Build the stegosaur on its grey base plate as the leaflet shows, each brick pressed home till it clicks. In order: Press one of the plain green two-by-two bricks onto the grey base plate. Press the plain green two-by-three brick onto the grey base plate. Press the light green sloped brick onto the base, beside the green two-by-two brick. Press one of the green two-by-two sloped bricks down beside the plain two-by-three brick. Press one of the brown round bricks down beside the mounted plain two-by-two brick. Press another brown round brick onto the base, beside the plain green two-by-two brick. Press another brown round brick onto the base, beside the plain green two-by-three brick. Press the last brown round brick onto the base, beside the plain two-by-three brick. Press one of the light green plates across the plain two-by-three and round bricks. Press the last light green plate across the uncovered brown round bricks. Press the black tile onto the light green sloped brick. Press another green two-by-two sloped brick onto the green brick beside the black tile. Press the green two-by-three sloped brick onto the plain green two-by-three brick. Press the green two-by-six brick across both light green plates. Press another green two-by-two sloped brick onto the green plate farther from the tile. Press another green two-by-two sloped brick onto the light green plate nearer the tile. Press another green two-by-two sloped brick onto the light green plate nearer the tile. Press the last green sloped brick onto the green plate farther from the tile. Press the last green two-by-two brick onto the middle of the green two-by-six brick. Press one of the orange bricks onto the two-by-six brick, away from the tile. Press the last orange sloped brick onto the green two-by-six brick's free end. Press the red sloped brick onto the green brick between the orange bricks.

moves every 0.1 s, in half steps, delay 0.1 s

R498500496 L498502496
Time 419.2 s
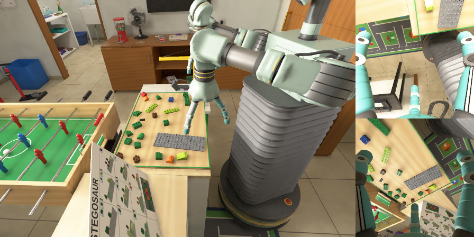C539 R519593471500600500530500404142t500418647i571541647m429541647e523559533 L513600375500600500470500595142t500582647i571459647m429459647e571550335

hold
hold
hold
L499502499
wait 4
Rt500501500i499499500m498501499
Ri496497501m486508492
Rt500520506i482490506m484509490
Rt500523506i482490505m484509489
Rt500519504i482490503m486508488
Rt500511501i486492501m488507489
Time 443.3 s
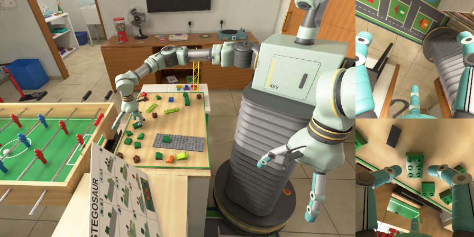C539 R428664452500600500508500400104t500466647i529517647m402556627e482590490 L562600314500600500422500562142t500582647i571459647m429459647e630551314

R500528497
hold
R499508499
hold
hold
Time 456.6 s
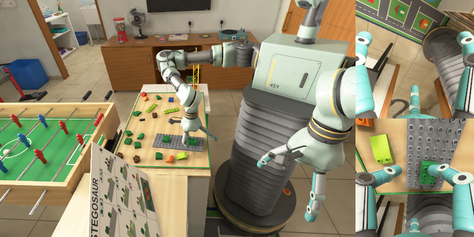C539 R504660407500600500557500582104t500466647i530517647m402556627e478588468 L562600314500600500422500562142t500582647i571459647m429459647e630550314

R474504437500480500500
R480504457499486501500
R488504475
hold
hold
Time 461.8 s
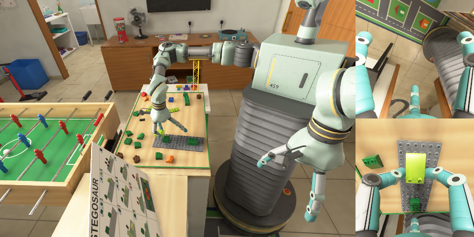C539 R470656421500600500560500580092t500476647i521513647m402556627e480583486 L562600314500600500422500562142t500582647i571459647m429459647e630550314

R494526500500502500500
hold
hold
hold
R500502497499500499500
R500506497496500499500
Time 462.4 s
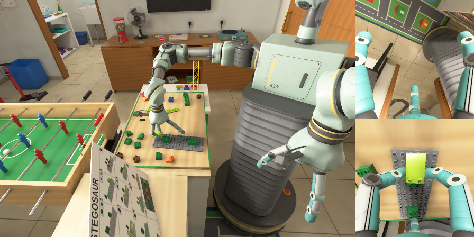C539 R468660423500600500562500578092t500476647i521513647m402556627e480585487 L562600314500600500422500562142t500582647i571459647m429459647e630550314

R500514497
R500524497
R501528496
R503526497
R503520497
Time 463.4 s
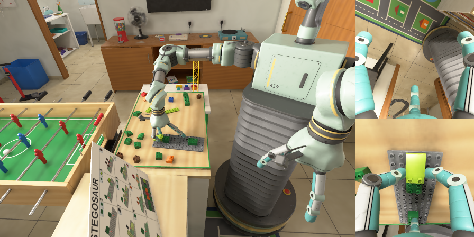C539 R469666423500600498562501578092t500476647i521513647m402556627e481587487 L562600314500600500422500562142t500582647i571459647m429459647e630550314

R498508496
R498506496
R498506496
hold
R498506496
hold
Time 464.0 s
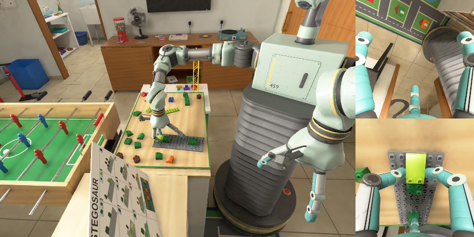C539 R469666423500600498562501578092t500476647i521514646m402556627e481588487 L562600314500600500422500562142t500582647i571459647m429459647e630550314

R500506497
Rt500498499i501498500
Rt500497499i501496500
Rt500497499i501495500
Rt500499500i499494500
Rt500502501i498495500
Rt500505501i496496500
Rt500493500i508504500
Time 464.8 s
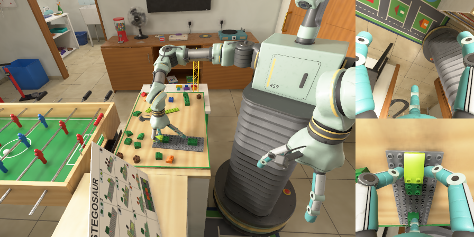C539 R469667423500600498562501578094t500473647i523511648m402556627e481588487 L562600314500600500422500562142t500582647i571459647m429459647e630550314

Rt500488498i508505499
Rt500491496i507504498
Rt500496499i505504499
Rt500502501i501502500
hold
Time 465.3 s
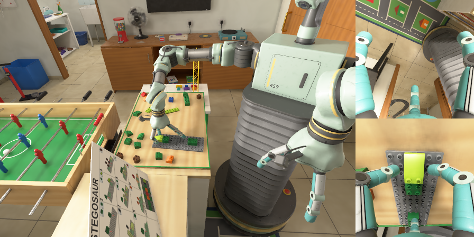C539 R469667423500600498562501578107t500463645i531517646m402556627e481588487 L562600314500600500422500562142t500582647i571459647m429459647e630550314

Rt500503501i499500500
Ri499500500
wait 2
R499488499
R497472497
R491464497
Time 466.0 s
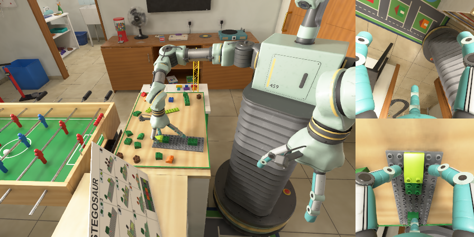C539 R469666423500600498562501578105t500466646i530517646m402556627e481588487 L562600314500600500422500562142t500582647i571459647m429459647e630550314

R486468498503500500500
R480480501
R476490499504500501500
R482498499
hold
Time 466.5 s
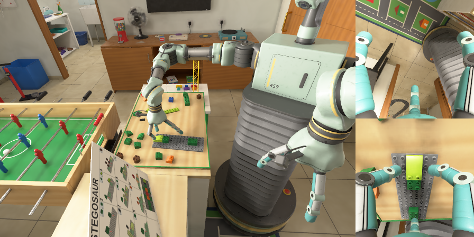C539 R465660423500600500562500578105t500466646i530517646m402556627e480585487 L562600314500600500422500562142t500582647i571459647m429459647e630550314

hold
hold
Rt500510500i491496500
Rt500507504i493496502
Rt500508504i493496502
Rt500512501i493496502
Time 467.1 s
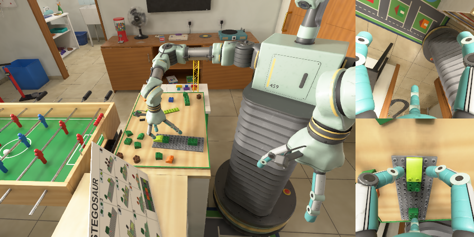C539 R465660423500600500562500578096t500473649i524514648m402556627e480585487 L562600314500600500422500562142t500582647i571459647m429459647e630550314

Rt500517497i493496501
Rt500514497i491495500
Rt500508498i490494498
Ri490494497
hold
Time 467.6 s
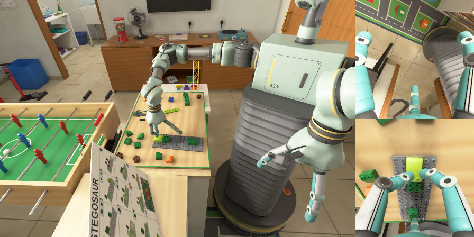C539 R465660423500600500562500578074t500492647i512507648m402556627e480585487 L562600314500600500422500562142t500582647i571459647m429459647e630550314

hold
R497516497
R494528497501500499500e502500507
R494536497
R497532497
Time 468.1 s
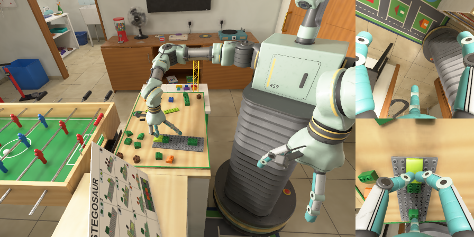C539 R464663423500600500562500578071t500492647i508504647m402556627e480586485 L562600314500600500422500562142t500582647i571459647m429459647e630550314

R501530499
R503532500
R501530501t500499500i499499501
R504528501t500497501i499499502
Ri497498501
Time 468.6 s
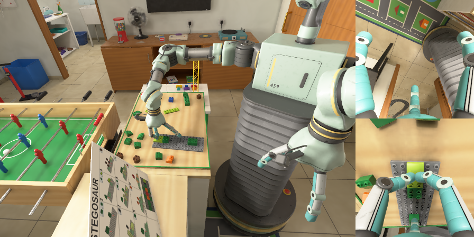C539 R464665423499600500562501578069t500493646i507504646m402556627e480586485 L562600314500600500422500562142t500582647i571459647m429459647e630550314

Rt500497502i497497501
R504524498
R504520496
R504516496
R503512494
R503510494
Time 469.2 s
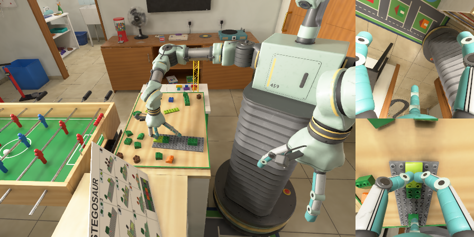C539 R464664424500600500562500578069t500491647i505503646m402556627e480586485 L562600314500600500422500562142t500582647i571459647m429459647e630551314

R503506494t500502499i502502500
R504502496t500504498i503504500
R503496497t500506497i504505500
R501482499i503505499
R499468499t500501500i501501500
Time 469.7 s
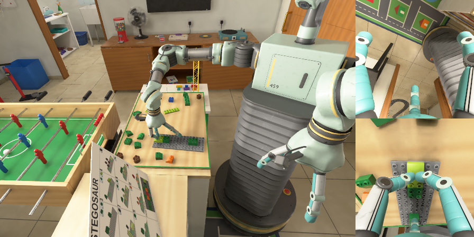C539 R464664423500600501562499578070t500494645i509506647m402556627e480586485 L562600313500600500422500562142t500582647i571459647m429459647e630550314

R500472497t500498501i499498500
Rt500497501i498497500
Rt500498501i498497500
hold
hold
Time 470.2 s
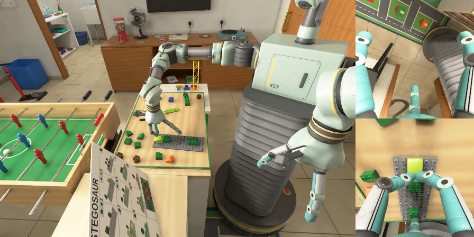C539 R464660423500600500562500578071t500492647i508505647m402556627e480584486 L562600314500600500422500562142t500582647i571459647m429459647e630550314

Rt500491498i507504499
hold
Rt500489499i507504500
Rt500484501i509505500
Rt500483502i509505501
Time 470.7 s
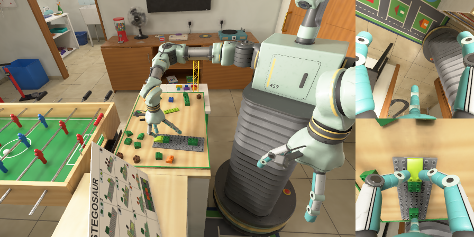C539 R464660423500600500562499578086t500478645i516509646m402556627e480584486 L562600314500600500422500562142t500582647i571459647m429459647e630550314

Ri510506500
Ri510506501
hold
hold
R502502477500494500500i502501500
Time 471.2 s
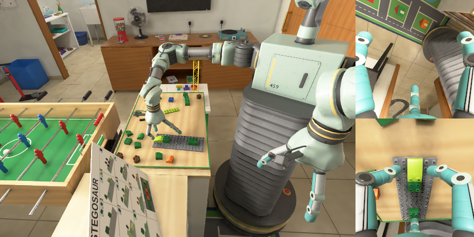C539 R464660423500600500562499578104t500466647i529517647m402556627e480584486 L562600314500600500422500562142t500582647i571459647m429459647e630550314

R507504452500488500500
R512506418500482500500
R515508396500478500500
R517508389500476500500
R515506396499476501500
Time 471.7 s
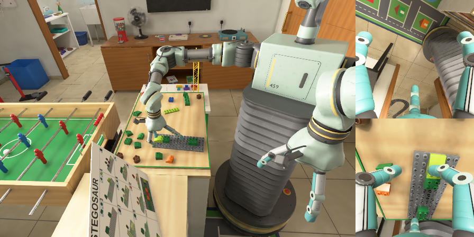C539 R466660410501600500553499585104t500466647i529517647m402556627e478585476 L562600314500600500422500562142t500582647i571459647m429459647e630550314

R512504420499482501500
R508504445499488501500
R505504469
R502504483500496500500
R500502492
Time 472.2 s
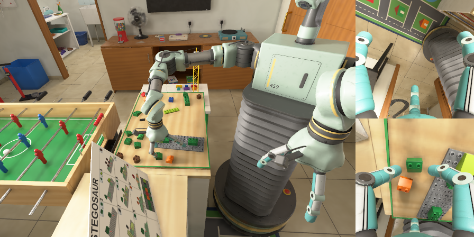C539 R468661396500600500544500590104t500466647i529517647m402556627e478586461 L562600314500600500422500562142t500582647i571459647m429459647e630550314

hold
hold
R499512499500502500500
R500524500
R499534501
R499538499
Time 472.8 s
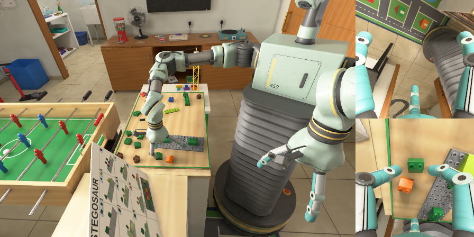C539 R468663396500600500544500590104t500466647i529517647m402556627e478588461 L562600314500600500422500562142t500582647i571459647m429459647e630550314

R500536497
R500528497501500501500
R500518497
hold
hold
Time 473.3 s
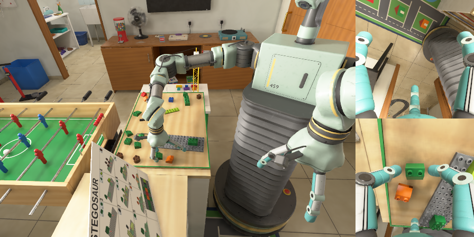C539 R468668396500600500544500590104t500466647i529517647m402556627e478590460 L562600314500600500422500562142t500582647i571459647m429459647e630550314

hold
Rt500509500i492495500
hold
hold
hold
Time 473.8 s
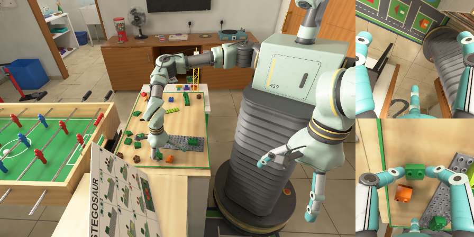C539 R468669396500600500544500590095t500474647i523513647m402556627e478590460 L562600314500600500422500562142t500582647i571459647m429459647e630550314

Rt500504499i497498500
Rt500506498i496498499
Rt500508497i495497498
Rt500507496i494495497
Ri494493496
Rt500504498i494490495
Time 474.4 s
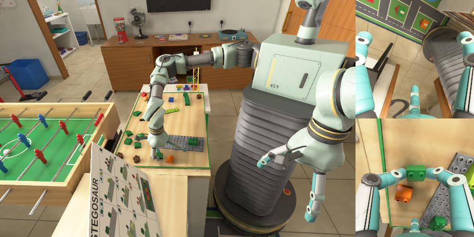C539 R468668396500600500544500590092t500478645i521515647m402556627e478590460 L562600314500600500422500562142t500582647i571459647m429459647e630550314

hold
hold
R500492497
R500480497
R498464496
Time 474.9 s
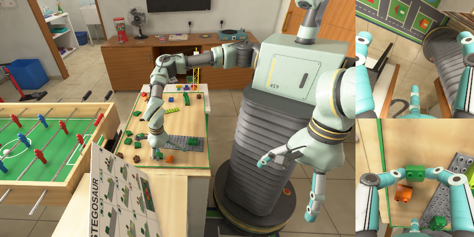C539 R469668396500600500544500590092t500476646i521513646m402556627e478590460 L562600314500600500422500562142t500582647i571459647m429459647e630550314

R498458496
R500460497
R500470497
R500484497
R498494496
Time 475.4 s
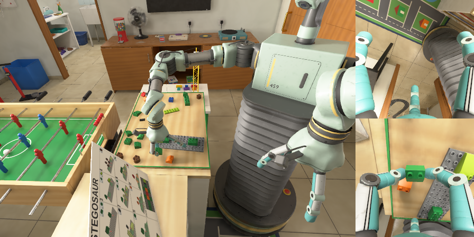C539 R468660396500600500544500590092t500476646i521513646m402556627e478586461 L562600314500600500422500562142t500582647i571459647m429459647e630550314

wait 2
R500502497
hold
R510500501500502500500
R529500508500504500500
R556496517500506500500
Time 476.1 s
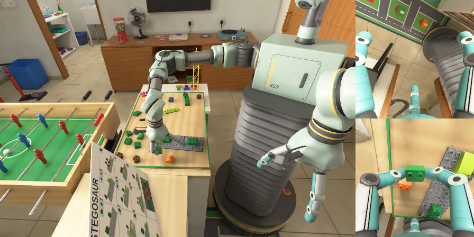C539 R469659396500600500544500590092t500476646i521513646m402556627e478585461 L562600314500600500422500562142t500582647i571459647m429459647e630550314

R584494527500510500500
R606492534500512500500e500488552
R620490539501514499500
R624488540501514499500
R627488540501516499500
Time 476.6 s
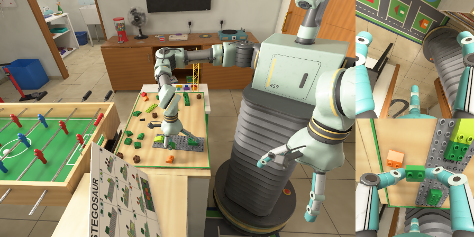C539 R489657403499600500551500586092t500476646i521513646m402556627e478584469 L562600314500600500422500562142t500582647i571459647m429459647e630550314

R624490540501516499500
R620494539501514499500
R603502534501512499500
R583516526501510499500
R554526515
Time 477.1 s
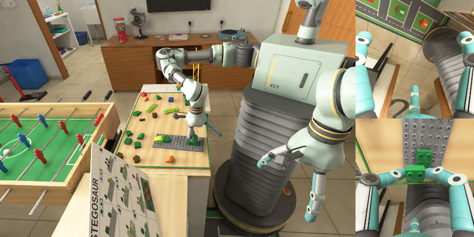C539 R514655412499600500560500580092t500476646i521513646m402556627e478587468 L562600314500600500422500562142t500582647i571459647m429459647e630550314

R529534508500504497500
R511530503
R503522500
hold
hold
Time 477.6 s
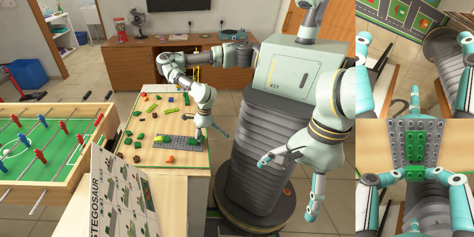C539 R520660414500600500562500578092t500476646i521513646m402556627e478590467 L562600314500600500422500562142t500582647i571459647m429459647e630550314

hold
R501504496502500504500
R501506496502502507500
R501516496502500507500
R500524497
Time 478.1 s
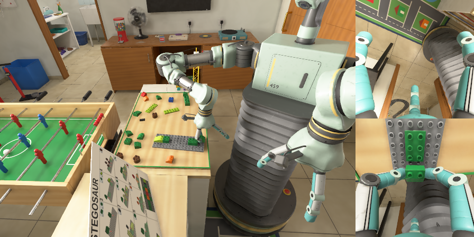C539 R520661414497600501562501578092t500476646i521513646m402556627e478591465 L562600314500600500422500562142t500582647i571459647m429459647e630550314

R497528497500500503500
R496526499
R494520497
R496514499
R497510497
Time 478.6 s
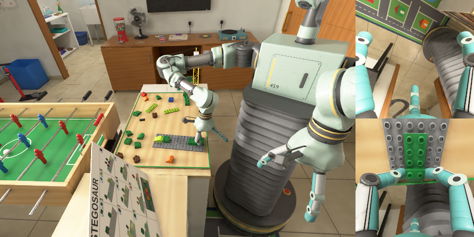C539 R519666414496600500562502578092t500476646i521513646m402556627e478593465 L562600314500600500422500562142t500582647i571459647m429459647e630550314

R497506497
R497508497
R498508496
hold
R500508494
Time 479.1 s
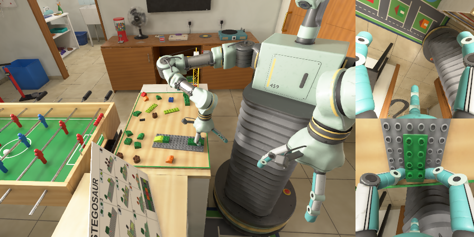C539 R519667414496600500562502578092t500476645i521513646m402556627e478594466 L562600314500600500422500562142t500582647i571459647m429459647e630550314

hold
R500508494
hold
R500508497
hold
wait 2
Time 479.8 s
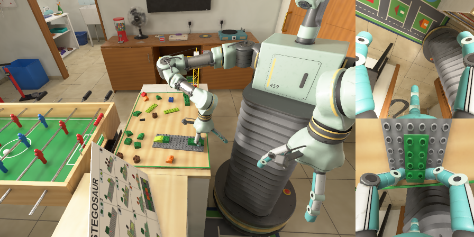C539 R519667414496600501562502578092t500476645i521513645m402556627e478594465 L562600314500600500422500562142t500582647i571459647m429459647e630550314

Rt500488500i509505500
Rt500485500i508505499
Rt500485499i508505498
Rt500496500i506503500
Rt500503501i502500502
Rt500505502
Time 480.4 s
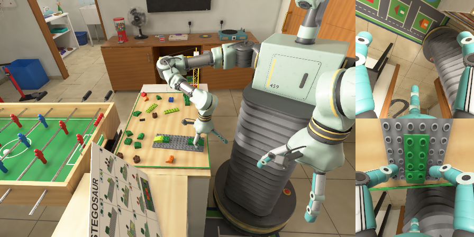C539 R519668414496600501562502578108t500463645i531519645m402556627e479594465 L562600314500600500422500562142t500582647i571459647m429459647e630550314

Ri498499502
Rt500506500
Rt500510498
Rt500506499
R500502497t500498500i500499500
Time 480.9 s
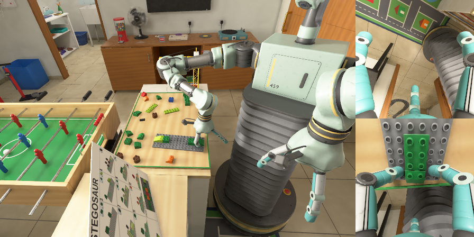C539 R519668414496600500562502578101t500472646i530518647m402556627e479594465 L562600314500600500422500562142t500582647i571459647m429459647e630550314

Rt500494500
Rt500494500
Rt500497501
R500494497
R500482497t500500501
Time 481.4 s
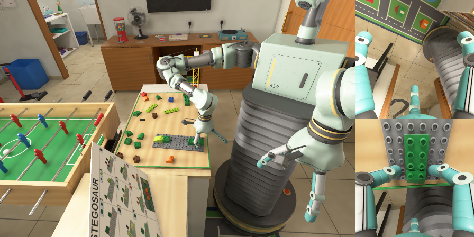C539 R519667414496600500562502578105t500466646i530517647m402556627e478594465 L562600314500600500422500562142t500582647i571459647m429459647e630550314

R498470496t500501500
R497464497500500497500
R493468499501500496500
R489480500500500494500
R486490500
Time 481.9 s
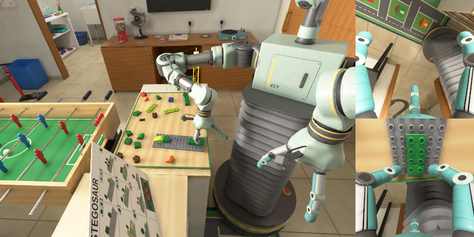C539 R518661414498600500562501578104t500466647i530517647m402556627e478591467 L562600314500600500422500562142t500582647i571459647m429459647e630550314

R492498500500500497500
hold
hold
hold
R500502497t500510502i493496502
Rt500508504
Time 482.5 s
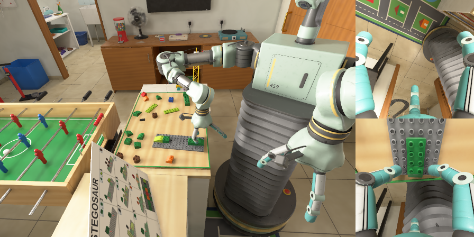C539 R517660414499600500562500578104t500467647i530517647m402556627e478590469 L562600314500600500422500562142t500582647i571459647m429459647e630550314

Rt500509503i493496502
Rt500514499i492496501
Rt500517496i491495500
Ri490494499
Ri489494497
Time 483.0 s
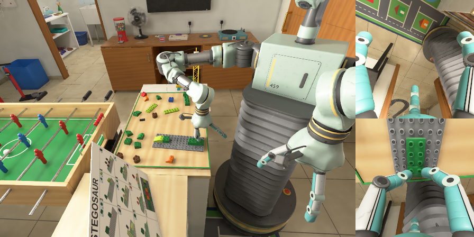C539 R517660414499600500562500578080t500489647i517510649m402556627e478590469 L562600314500600500422500562142t500582647i571459647m429459647e630550314

Rt500502500i491495498
Ri494497498
hold
hold
R499508499501500499500
R500514500
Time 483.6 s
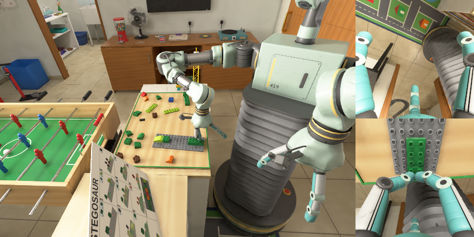C539 R517660414499600500562500578070t500492647i508505647m402556627e478590469 L562600314500600500422500562142t500582647i571459647m429459647e630550314

R500522500
R503526500
R503530500
R504536501i499499500e500508508
R504534501t500498501i500498501e500508508
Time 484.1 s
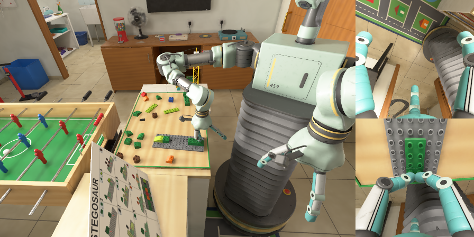C539 R517663414499600499562501578069t500494646i506505646m402556627e478591469 L562600314500600500422500562142t500582647i571459647m429459647e630550314

R506534503t500497502
Rt500494504i503497503
Rt500493505i505496503
R507532504t500492506i507496504
hold
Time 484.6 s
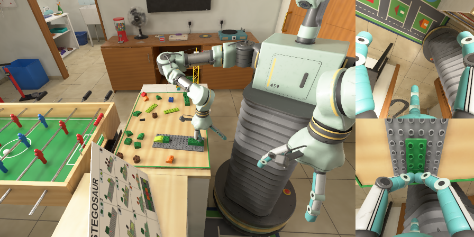C539 R517663414498600499563502578067t500493645i505504647m402556627e478591469 L562600314500600500422500562142t500582647i571459647m429459647e630550314

R506528503
R501522501
R499514501
R497504500t500499499i501501499
R497492500503500497500t500500497
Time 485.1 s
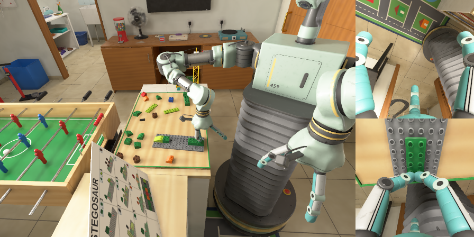C539 R517662414499600500562500578069t500492647i506503648m402556627e478591469 L562600314500600500422500562142t500582647i571459647m429459647e630550314

R497482497t500501496
Rt500501499
R500488497t500500502
hold
hold
